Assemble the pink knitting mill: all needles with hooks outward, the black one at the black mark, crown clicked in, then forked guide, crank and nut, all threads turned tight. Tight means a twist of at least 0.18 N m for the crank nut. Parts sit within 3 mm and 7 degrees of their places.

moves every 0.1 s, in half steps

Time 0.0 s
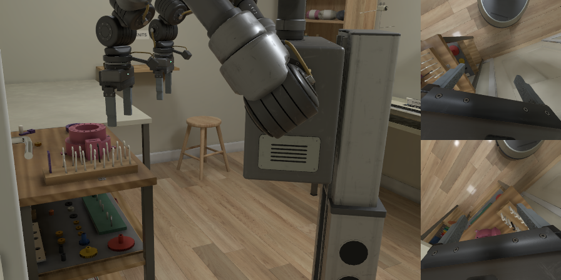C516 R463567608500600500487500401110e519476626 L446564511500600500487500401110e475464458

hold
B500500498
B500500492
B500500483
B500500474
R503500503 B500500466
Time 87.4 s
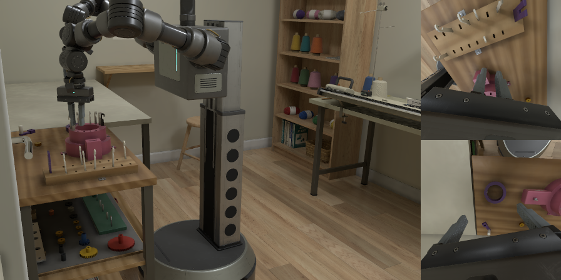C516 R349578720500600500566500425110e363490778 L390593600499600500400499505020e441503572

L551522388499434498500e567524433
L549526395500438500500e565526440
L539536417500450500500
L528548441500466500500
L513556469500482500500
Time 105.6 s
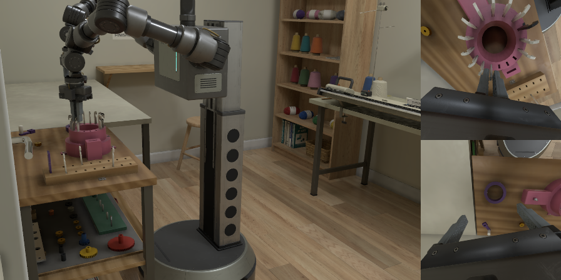C516 R349578720500600500566500425110e363490778 L380596632500600500595500468010e424500598

L505452469500492500500
L509452436500482500510
L513476402500468500500
L516504384502460499500
L517520375502456499500
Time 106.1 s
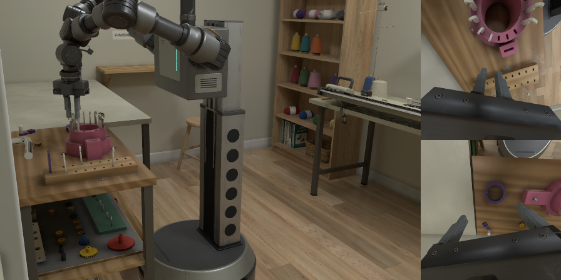C516 R350578720500600500566500425110e363490778 L382590611500600501600500492020e433496586

L517522375499456498500
L518520377497456499500
L516518378498456501500
L517524379500456500500
L517530386500458500500
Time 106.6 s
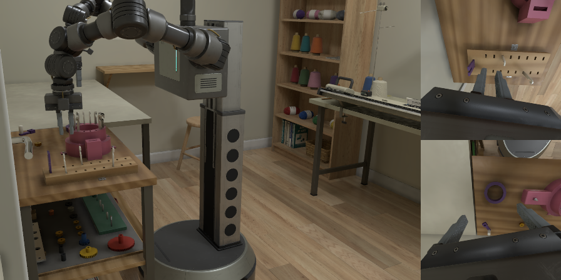C516 R349578721500600500566500425110e363490778 L386595582500600500596500528020e443502571

L512542412498468501500
L509554441498478501500
L504558472498488501500e499550484
L501558491
L498548501
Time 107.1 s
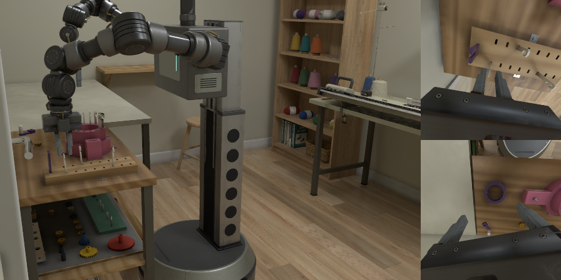C516 R349578720500600500566500425110e363490778 L388609568500600500590500544020e445514565

L499532503
L501514502
L501504502
hold
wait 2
L500500500500500500480
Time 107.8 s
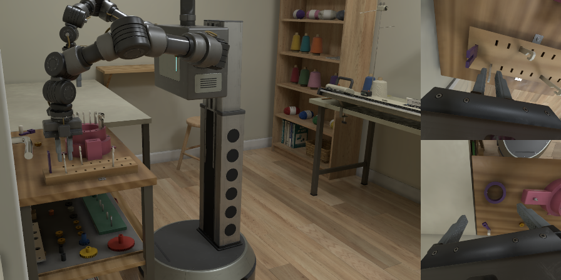C516 R349578720500600500566500425110e363490778 L388612568500600500590500544020e444517565

hold
hold
hold
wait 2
L500488500
L500470500
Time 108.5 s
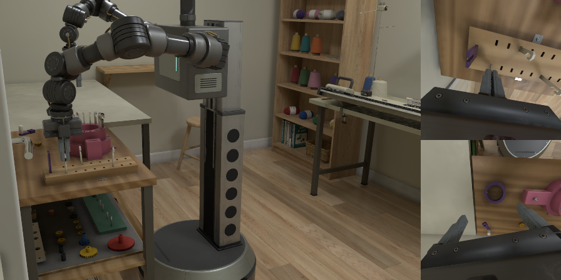C516 R349578720500600500566500425110e363490778 L388612568500600500590500544003e444516565

L501440502500502500500
L502406506500506500500
L500390525500512500500
L497398558502516499500
L495430590501520497500
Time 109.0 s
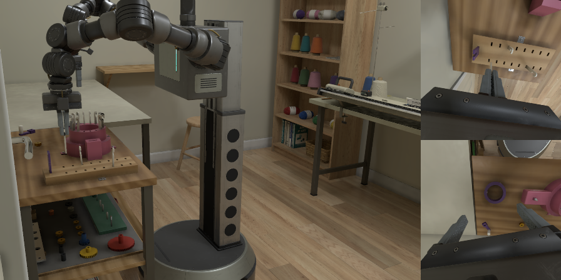C516 R350578720500600500566500425110e363490778 L388590574499600500593501537003e447502567

L495466613499522498500
L495492625500522500500
L492498628500522500500
L493500630502522499500
L494500630502522499500
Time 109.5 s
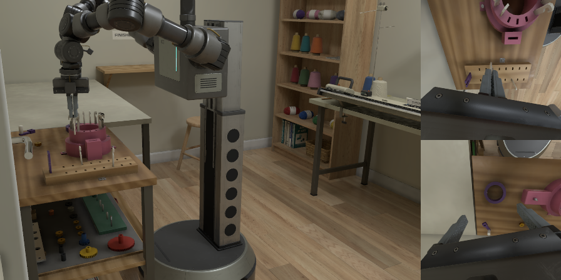C516 R349578720500600500566500425110e363490778 L386585605500600499598500518003e438497578

L495502623502520499500
L495504611500514500500e458494561
L496510587500510500500
L498516553
L499516523
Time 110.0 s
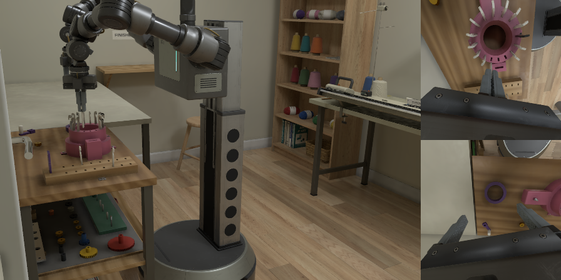C516 R349578721500600500566500425110e363490778 L385587631500600499600500506003e428497592

hold
L500502500
hold
hold
hold
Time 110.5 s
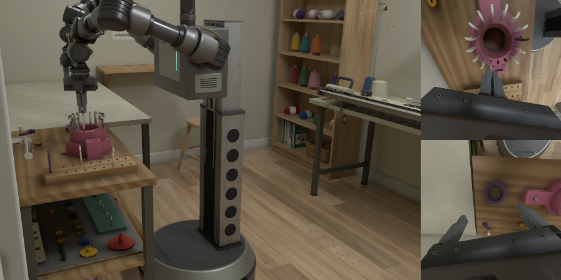C516 R349578721500600500566500425110e363490778 L385588632500600500600500507003e428498592

hold
hold
hold
L501500497
hold
hold
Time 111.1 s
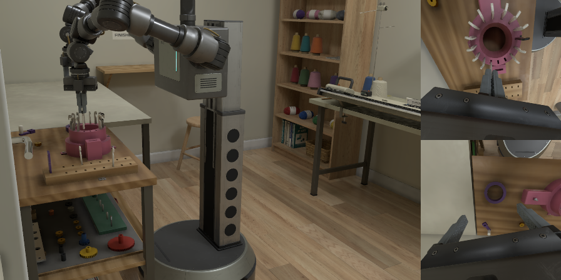C516 R349578721500600500566500425110e363490778 L385588631500600500600500507003e428498592

hold
L500508500
L501516502
L501526502
L500528500
L500528500
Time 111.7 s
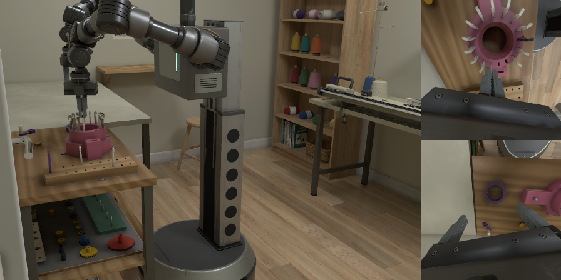C516 R349578721500600500566500425110e363490778 L385592632500600500600500507003e427501592

L500524500
L500514500
L500506500500500500510
L500500500500500500507
hold
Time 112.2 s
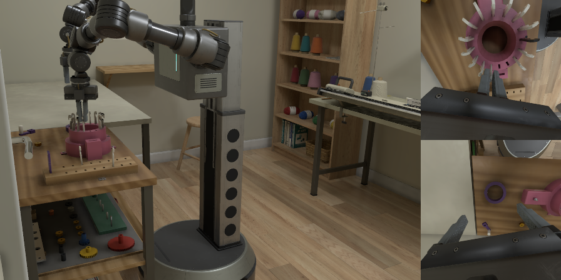C516 R349578720500600500566500425110e363490778 L385597632500600500600500507007e426504592

hold
L502498499
L502484499
L501466496
L506454473500494500500
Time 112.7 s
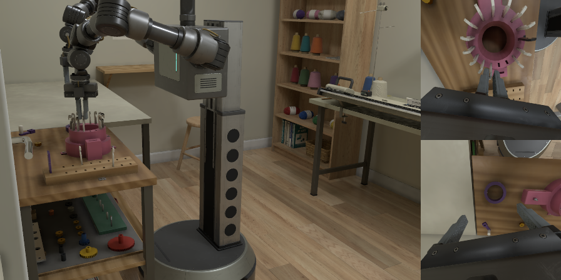C516 R349578720500600500566500425110e363490778 L385593631500600500600500507010e427501591

L514454445500488500510
L521478414500480500500
L525508394502476499500
L525526385502472499500
L525530385500470500500
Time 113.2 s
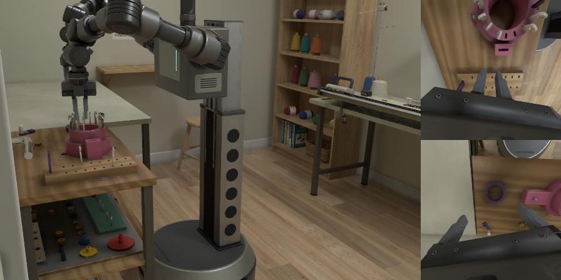C516 R350578721500600500566500425110e363490778 L390589612500600500598500522020e438501576

L525536394498472501500
L525544404498474501500e539528452
L516554432500480500500e523532468
L508560464500486500500
L502562487
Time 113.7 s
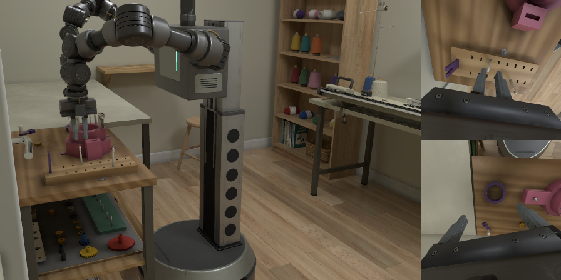C516 R350578720500600500566500425110e363490778 L395602589500600501590500544020e446509565

L499556498
L501544502
L501530502
L500514500
L500504500
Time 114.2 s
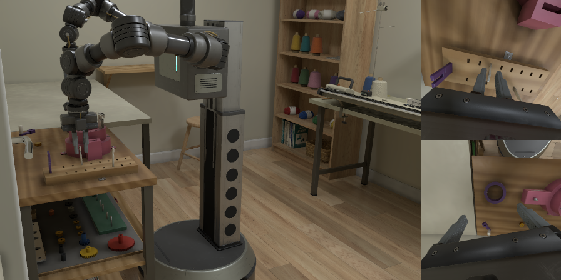C516 R349578720500600500566500425110e363490778 L395613588500600500590500544020e444516565

hold
hold
hold
L500500500500500500480
hold
hold
